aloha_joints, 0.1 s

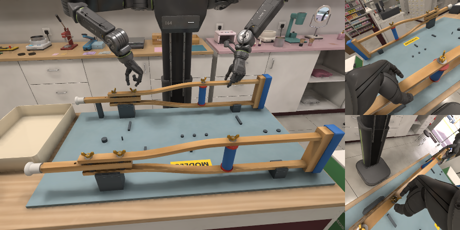R joints 94 65 -118 116 98 -56 -60, 388 -248 187, 8 -30 -95, -25 92 -31, 12, tips 13 22 104, 12 56 105, 5 37 62, -8 34 55, -18 33 50. L joints -58 133 12 130 8 -24 138, 388 197 177, -21 -34 -92, -98 7 20, 29, tips 12 -11 105, 12 -68 105, 5 -37 62, -8 -33 54, -18 -33 48. Torso joints 927. Base. Camera 1208 -120 551, -83 5 -55, 7 100 -1
[-1.021, 2.324, 0.214, 2.269, 0.136, -0.413, 2.409, 0.36, 0.012, -0.011, 0.105, 0.012, -0.068, 0.105, 0.005, -0.037, 0.062, -0.008, -0.033, 0.054, -0.018, -0.033, 0.048, 1.639, 1.130, -2.068, 2.030, 1.705, -0.983, -1.053, 0.15, 0.013, 0.022, 0.104, 0.012, 0.056, 0.105, 0.005, 0.037, 0.062, -0.008, 0.034, 0.055, -0.018, 0.033, 0.050, 0.927, 0.000, 0.000, 0.000]

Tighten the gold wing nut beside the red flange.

[-0.919, 2.347, 0.169, 2.308, 0.186, -0.386, 2.403, 0.35, 0.012, -0.011, 0.104, 0.012, -0.068, 0.105, 0.005, -0.037, 0.062, -0.008, -0.034, 0.055, -0.018, -0.033, 0.049, 1.639, 1.131, -2.068, 2.030, 1.704, -0.982, -1.053, 0.15, 0.012, 0.022, 0.104, 0.012, 0.057, 0.105, 0.006, 0.037, 0.062, -0.009, 0.034, 0.055, -0.018, 0.033, 0.049, 0.927, 0.000, 0.000, 0.000]
